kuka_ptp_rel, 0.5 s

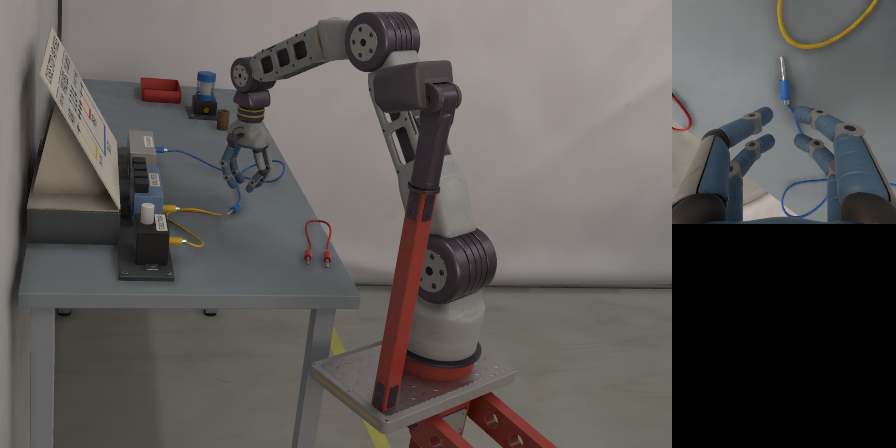R joints -5 30 90 -3 60 -23, 911 39 912, 2 -4 -100, 87 49 0, 22, tips 19 -19 146, 18 19 147, -18 19 147, -18 -19 147. Torso joints 283. Base. Camera -600 1148 1596, 68 -63 -38, -63 -76 13

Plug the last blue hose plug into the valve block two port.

PTP_REL {A1 -1.57, A2 1.76, A3 2.79, A4 2.20, A5 -3.34, A6 -3.71}
GRIP(22.4)
